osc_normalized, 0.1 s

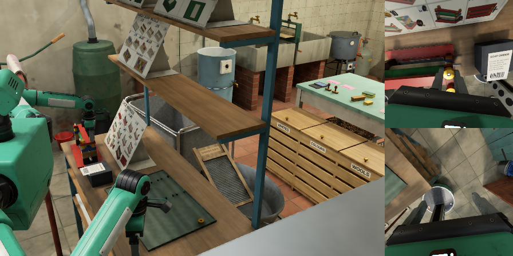R 506 -279 1186, 0 0 -100, 0 -100 0, 110. L 166 711 1024, -1 0 -100, 10 -100 0, 24. Base. Camera 621 -1097 1957, 5 90 -44, 100 -5 0

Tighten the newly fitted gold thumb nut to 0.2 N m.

[0.000, 0.000, 0.000, 0.000, 0.000, 0.000, -1.00, 0.000, 0.000, 0.000, -0.006, 0.000, -0.170, 1.00, 0.000, 0.000, 0.000]
